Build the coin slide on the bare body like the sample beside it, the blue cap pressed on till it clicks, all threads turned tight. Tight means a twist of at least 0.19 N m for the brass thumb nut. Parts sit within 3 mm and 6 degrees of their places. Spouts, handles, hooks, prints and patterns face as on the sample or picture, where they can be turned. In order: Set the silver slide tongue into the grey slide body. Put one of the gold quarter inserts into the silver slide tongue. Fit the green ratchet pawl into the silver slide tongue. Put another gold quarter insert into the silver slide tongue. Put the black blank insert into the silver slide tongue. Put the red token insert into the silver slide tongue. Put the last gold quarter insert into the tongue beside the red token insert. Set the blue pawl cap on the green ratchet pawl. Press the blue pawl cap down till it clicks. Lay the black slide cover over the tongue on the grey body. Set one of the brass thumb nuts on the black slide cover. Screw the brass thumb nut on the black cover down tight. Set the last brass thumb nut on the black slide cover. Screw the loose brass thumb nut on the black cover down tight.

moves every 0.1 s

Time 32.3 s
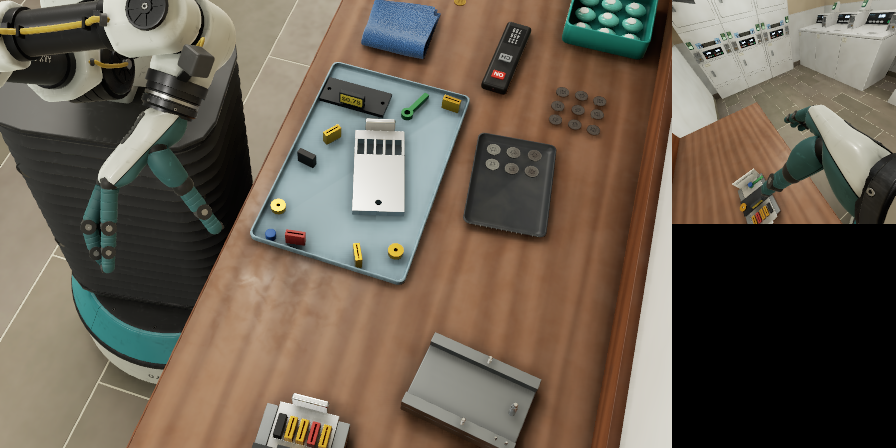C557 R451690367528571435408500460096t515488623i521606624m504606625r487607622l472604602e386671419

R500498502
R499496502
R498491502e498495498
R497485502e497488498
R497478502500500499500e497480499
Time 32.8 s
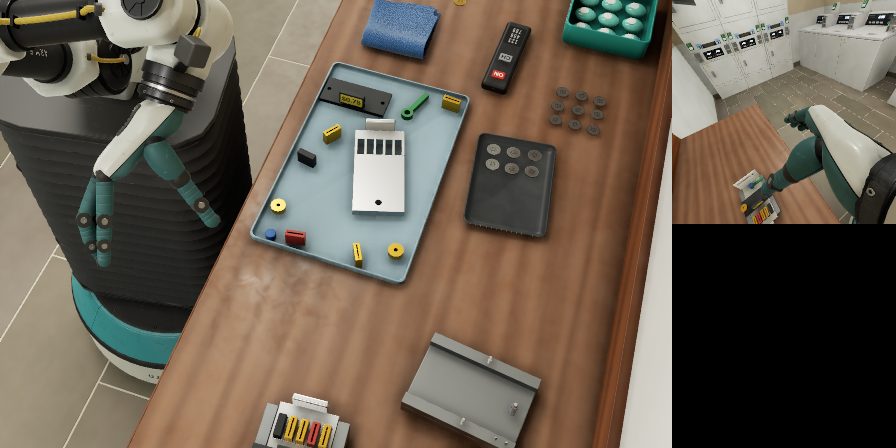C557 R451686367528571435408500460096t515488623i521606624m504606625r487607622l472604602e385668420

R498474502e498476500
R499471501e499473502
R500472501e500474501
R501476501e500477500
R500479501e499479499
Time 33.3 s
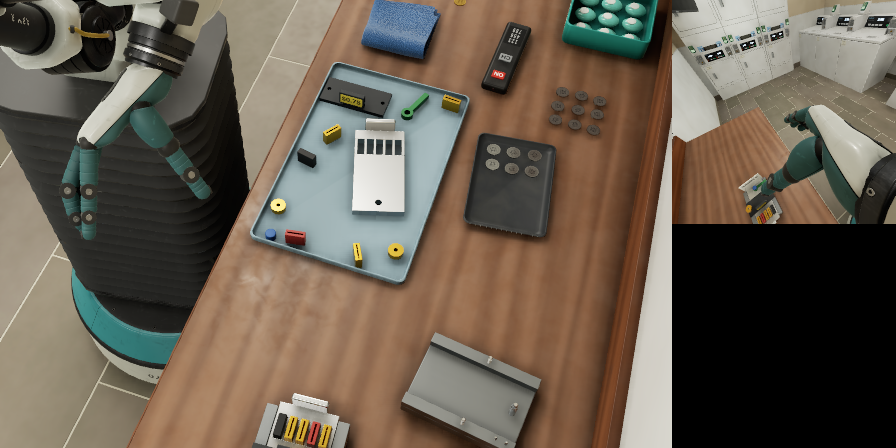C557 R450672367529571436408501460096t515488623i521606624m504606625r487607622l472604602e385654422

R500479501e499479499
R500479502e499478499
R501478502499500500500e500477499
R501477502e500477499
R501477501e500478499
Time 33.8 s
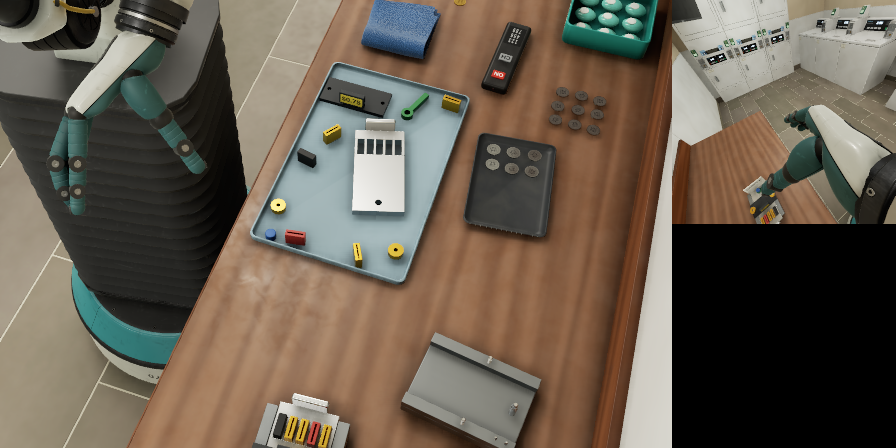C557 R450662367528570435408500460096t515488623i521606624m504606625r487607622l472604602e385641423

R501479501e500479498
R501478501e500479498
R501478501e500478498
R501478502e500478498
R502478502e501478498
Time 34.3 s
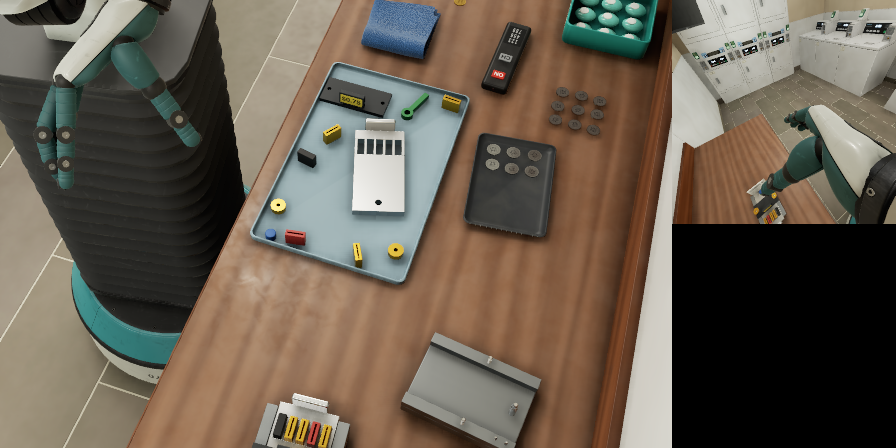C557 R451651367528570435408500460096t515488623i521606624m504606625r487607622l472604602e385629423

R502480501e501479497
R501486501500500501500e500483495
R501493501e500491495
hold
hold
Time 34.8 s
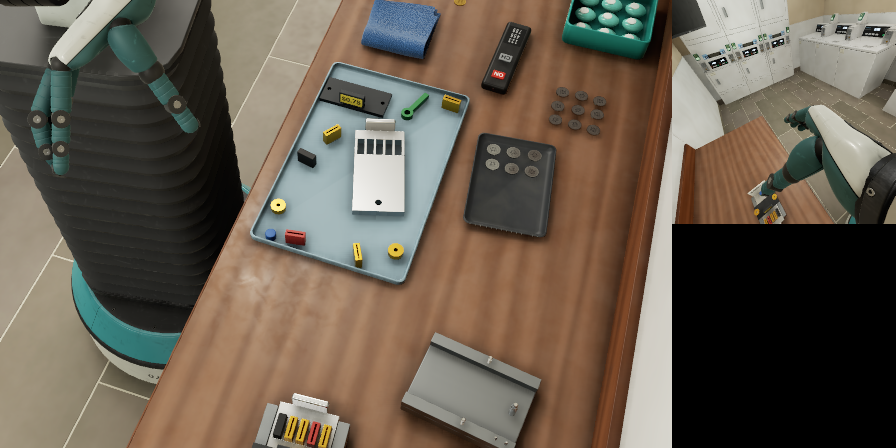C557 R451647367528571435408500460096t515488623i521606624m504606625r487607622l472604602e386621423

hold
hold
hold
hold
B499498502
B497496505
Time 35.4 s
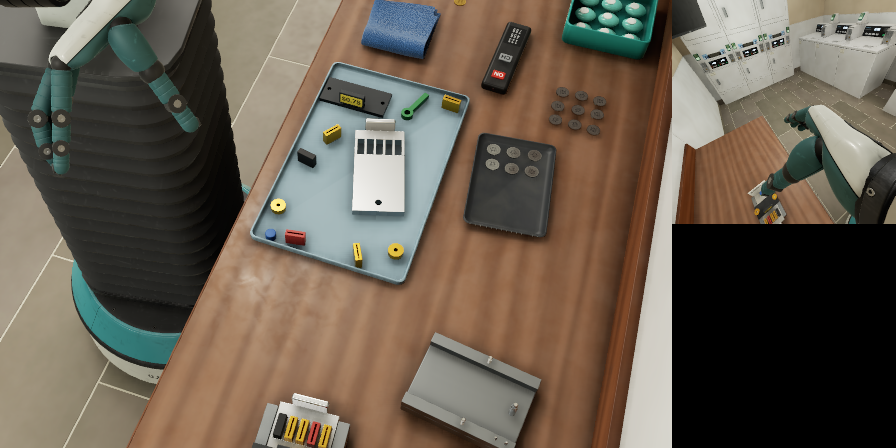C557 R451647367528571435408500460096t515488623i521606624m504606625r487607622l472604602e386621423

B494493509
B492490513
B490487517
R499498501 B488485520
B486482523
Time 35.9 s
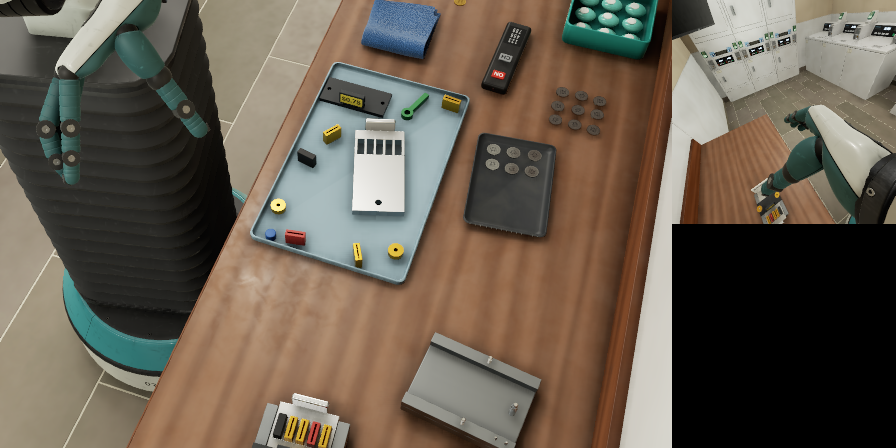C557 R454647364531571437410500455096t515488623i521606624m504606625r487607622l472604602e385622417

B485479527
B483477530
B481475532
B480473535
B479471537
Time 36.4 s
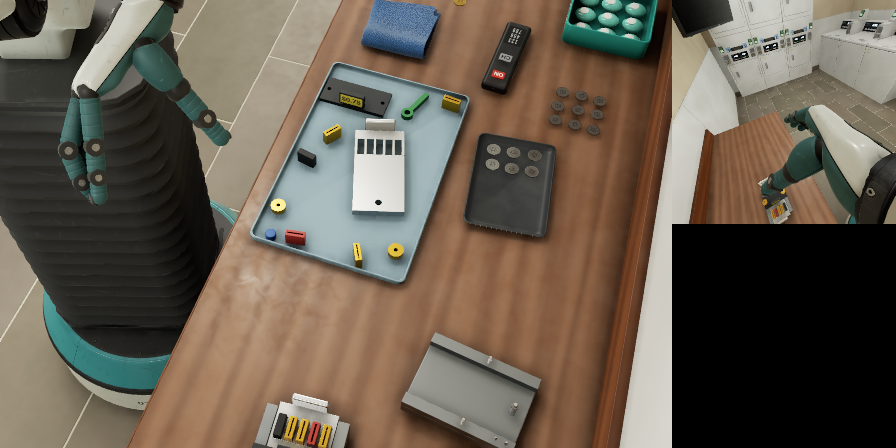C557 R460647360538571441416500446096t515488623i521606624m504606625r487607622l472604602e386622405

B477469540
B476468542
B476467543
B475465544
B474465545
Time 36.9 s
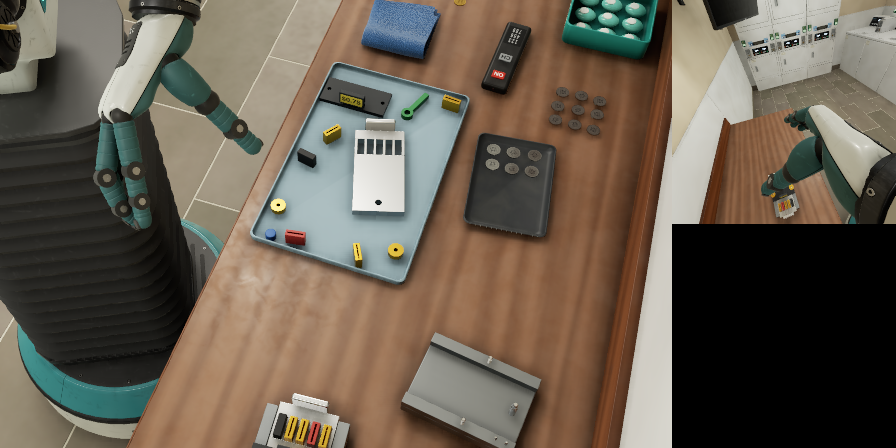C557 R469647356547571447426500433096t515488623i521606624m504606625r487607622l472604602e389621388

B473463547
B474463547
B474463547
B473464547
B473464546
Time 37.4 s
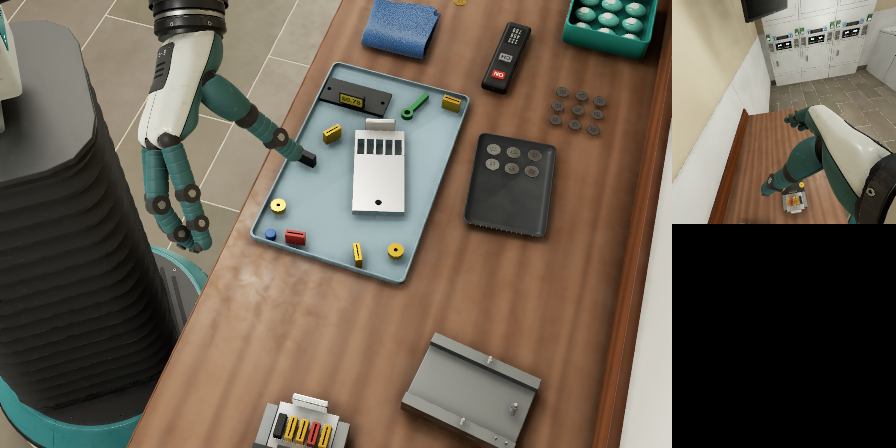C557 R480647352556571457439500421096t515488623i521606624m504606625r487607622l472604602e395621370

B474465545
B475465545
B476466543
B476467541
B477469540
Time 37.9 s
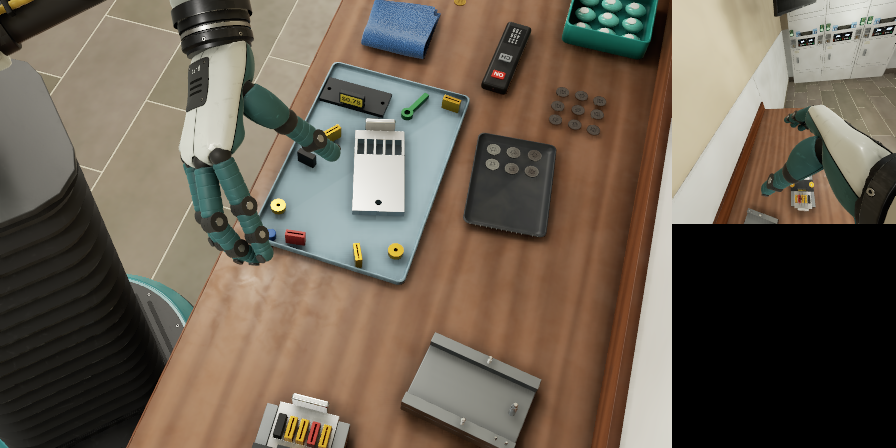C557 R490647351562571466453500412096t515488623i521606624m504606625r487607622l472604602e404621354

B479471538
B480473535
B481475533
B482477530
B484479527
